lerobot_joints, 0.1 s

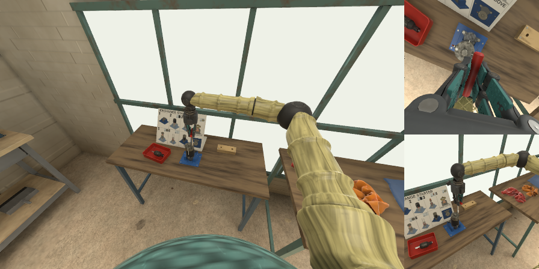R joints 93 26 85 89 -87 -87 -108, 806 -11 281, 0 -1 -100, -17 -99 1, 14. Torso joints 790. Camera 135 -9 828, 76 -8 -64, -10 -99 0
{"j1.pos": 92.8, "j2.pos": 26.0, "j3.pos": 85.4, "j4.pos": 88.6, "j5.pos": -87.4, "j6.pos": -87.1, "j7.pos": -107.7, "grip.pos": 12, "t1.pos": 789.7}

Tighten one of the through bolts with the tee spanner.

{"j1.pos": 93.0, "j2.pos": 25.9, "j3.pos": 84.9, "j4.pos": 88.3, "j5.pos": -87.4, "j6.pos": -86.7, "j7.pos": -108.0, "grip.pos": 0, "t1.pos": 789.9}
